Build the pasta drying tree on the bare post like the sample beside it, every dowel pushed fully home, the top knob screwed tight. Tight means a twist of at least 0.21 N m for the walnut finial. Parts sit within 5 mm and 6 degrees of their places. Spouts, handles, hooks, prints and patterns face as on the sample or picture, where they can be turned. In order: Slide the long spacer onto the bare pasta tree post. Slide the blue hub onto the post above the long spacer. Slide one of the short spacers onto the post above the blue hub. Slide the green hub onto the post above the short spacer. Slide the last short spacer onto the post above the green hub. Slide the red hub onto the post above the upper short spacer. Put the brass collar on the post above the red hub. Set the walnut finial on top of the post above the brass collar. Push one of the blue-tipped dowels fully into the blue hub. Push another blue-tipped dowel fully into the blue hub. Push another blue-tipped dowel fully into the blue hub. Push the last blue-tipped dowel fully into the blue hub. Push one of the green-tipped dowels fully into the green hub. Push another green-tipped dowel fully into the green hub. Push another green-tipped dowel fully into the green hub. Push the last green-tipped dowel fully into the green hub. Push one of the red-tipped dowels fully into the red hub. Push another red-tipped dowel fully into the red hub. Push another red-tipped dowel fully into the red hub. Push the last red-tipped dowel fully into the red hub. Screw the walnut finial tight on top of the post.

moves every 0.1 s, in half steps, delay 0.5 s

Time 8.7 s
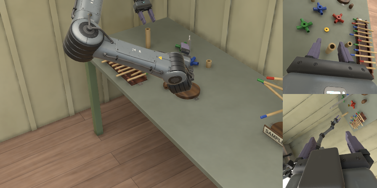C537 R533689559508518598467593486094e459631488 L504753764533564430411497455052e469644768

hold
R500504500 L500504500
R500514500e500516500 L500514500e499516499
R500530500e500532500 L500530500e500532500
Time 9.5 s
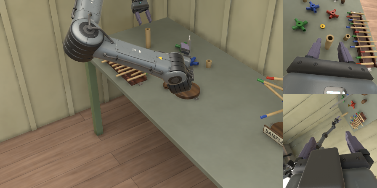C537 R533689559508518598467593486094e460632488 L501755767530562427408500462052e466652764

R500536500e500538500 L501536501e500536503
R500536500e499538499 L500536500e500536503
R500532500e496538499 L500532500e500528508
R500516500e494528500 Le503512511
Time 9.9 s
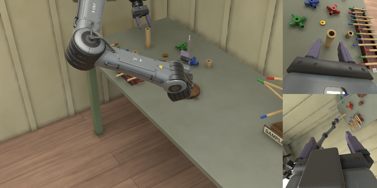C537 R533700558508518598467593486094e460641488 L501766767530562427407500462052e466663763

L500502503
hold
L500502497
hold
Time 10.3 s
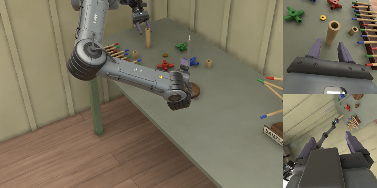C537 R533708558508518598467593486094e460650488 L501774767530562427408500462052e466670764

hold
L503506494
L506514486
L509520478
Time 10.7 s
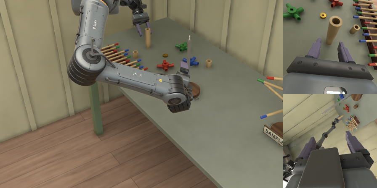C537 R533709559508518598467593486094e459651488 L501775767530562427408500462052e466670765

L510524473
L512526472
L512526472
L510522476
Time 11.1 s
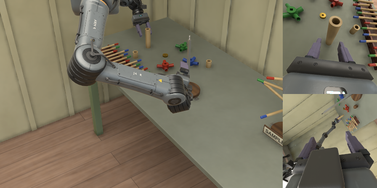C537 R533709559508518598467593486094e459651488 L501776766530562427408500462052e467671764

L507520479
L506512486
hold
L500500500
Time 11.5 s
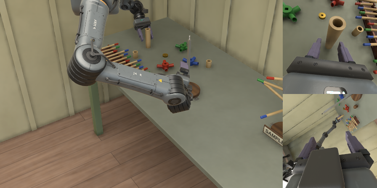C537 R533709559508518598467593486094e459651488 L504781760530562427408500462052e469675762

hold
L500500500499500499460
L500500500499500499460
L499502499500500500460
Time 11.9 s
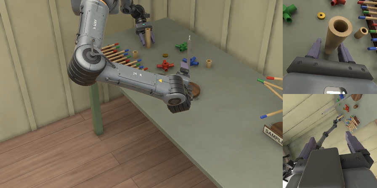C537 R533709558508518598467593486094e459651488 L505784756530562427408500462052e470676760

hold
L501500501500500500460
L500500500500500500466
hold
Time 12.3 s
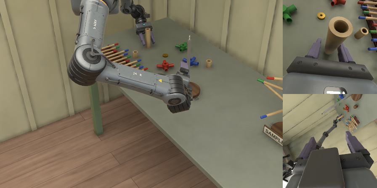C537 R533709558508518598467593486094e459651488 L505784757530561427408500462052e469677760

L500488500
L503474500
L506454494499502499500
L510438482496500499500e528410546
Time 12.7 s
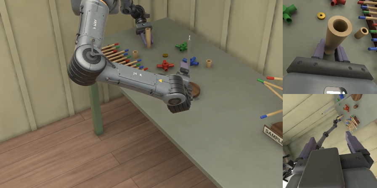C537 R533709558508518598467593486094e459651488 L505784757530561427408500462032e469677760

L518434458492498497500e518404544
L528438428486496497500e504420533
L538442407482496495500e494440523
L544440402482498495500e491454517
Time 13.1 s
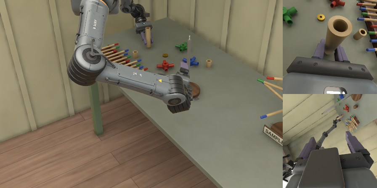C537 R533709558508518598467593486094e459651488 L505781756530561427407500462032e473669765

L545438403480498494500e489466511
L545438406482496493500e493476507
L542438406483496494500
L542438406485498493500
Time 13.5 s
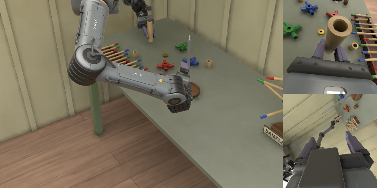C537 R533709559508518598467593486094e459651488 L511767744533555423408500460032e474651772

L541438407486498494500
L541438407487498496500
L540438409
L538438410496502499500
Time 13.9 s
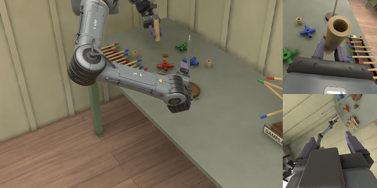C537 R533709559508518598467593486094e459651488 L521753723538542418409498458032e473645774

L538438410500506500500
L537438411504508501500
L532436413511508506500
L531436414517510509500
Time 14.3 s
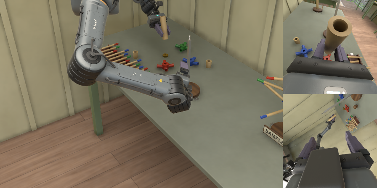C537 R533709558508518598467593486094e459651488 L530739702540533415410498456032e473643775

L530436416522512509500
L530434416525514509500e560490487
L528436414525512509500e580490479
L530440416524506507500e592490469
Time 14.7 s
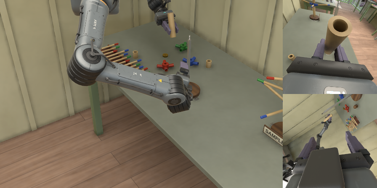C537 R533709558508518598467593486094e459651488 L538726682537535414408498460032e476641775

L528450417520498503500e592494463
L528464423511488500500e584500457
L522484440504488499500
L513502459501492499500
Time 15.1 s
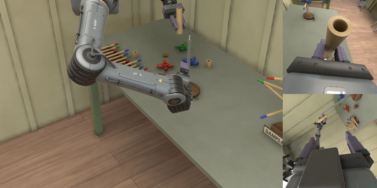C537 R533709559508518598467593486094e459651488 L545711663526551418405498468032e489638772

L507508479
hold
hold
hold
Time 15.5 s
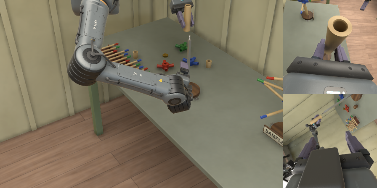C537 R533709558508518598467593486094e459651488 L551701645527562426406499465032e507638764

hold
L500512500
L501524501499500499500
L501530501
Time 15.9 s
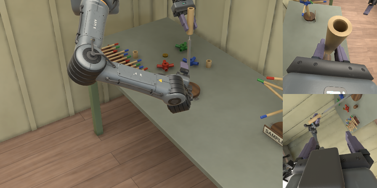C537 R533709558508518598467593486094e459651488 L553702641530562427407500462032e509640761

L500532500
L500534500
L500534500
L500538500
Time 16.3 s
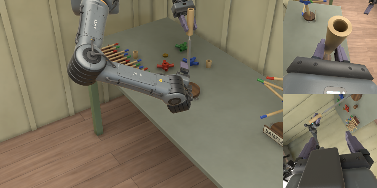C537 R533709558508518598467593486094e459651488 L553706641530561427407500462032e509641761

L500548500
L500566500
L500584500e507536482
L500592500e509540478
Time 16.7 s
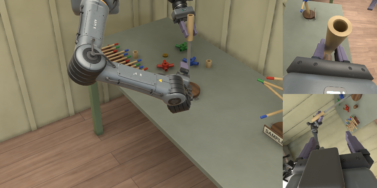C537 R533709558508518598467593486094e459651488 L553712641530561427407500463032e509645760

L500592500e507542476
L499592501
L499592501
L500594500
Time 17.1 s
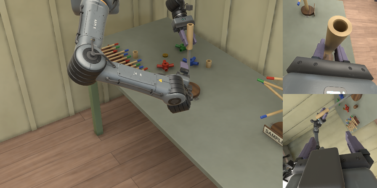C537 R533709559508518598467593486094e459651488 L553727641530561427407500463032e510652757

L500594500
L500592500
L500590500
L499580501
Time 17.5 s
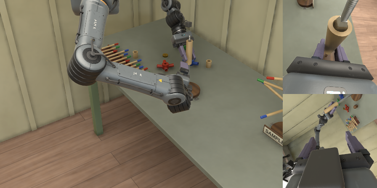C537 R533709559508518598467593486094e459651488 L553750641530561427407500463032e511662751

L499566501
L501546501
L501528501
L501514501
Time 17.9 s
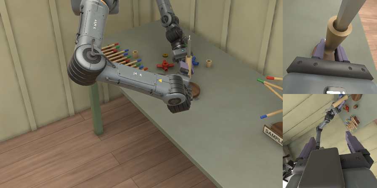C537 R533709559508518598467593486094e459651488 L553769641530561427407500463032e511673743

hold
hold
L500504503503500500514
hold
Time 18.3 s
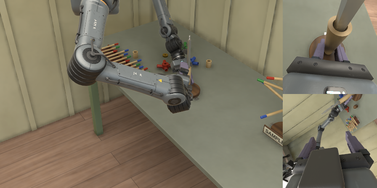C537 R533709558508518598467593486094e459651488 L553780641530561427407500463032e510680737

L499502504
hold
hold
L500496503
L496488513
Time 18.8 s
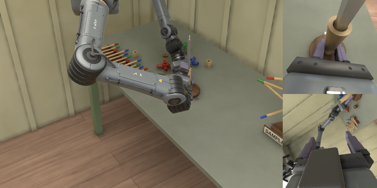C537 R533709558508518598467593486094e459651488 L553780641530561427407501463032e510680737

L490478527
L482464545
L476454562497498500500
L482462582496492499500e467456563
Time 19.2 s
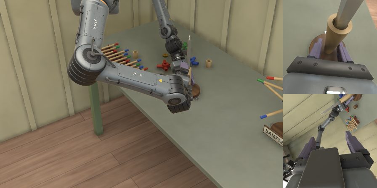C537 R533709558508518598467593486094e459651488 L553780642530562427407501463046e510679738

L489476597494486497500
L497486609492482497500
L498494619490478496500
L504498625492476494500
